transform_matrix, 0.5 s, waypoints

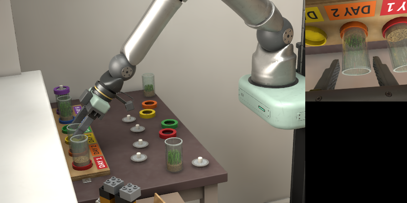R 722 104 89, 67 0 -75, 0 100 0, 58. Camera 842 1422 659, -24 -90 -36, -96 28 -5
matrix: -0.747 0.001 0.665 0.722 0.000 1.000 -0.002 0.104 -0.665 -0.001 -0.747 0.089; gripper: 0.058

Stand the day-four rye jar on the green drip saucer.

matrix: -0.814 0.000 0.581 0.682 -0.001 1.000 0.000 0.133 -0.581 -0.001 -0.814 0.139; gripper: 0.062
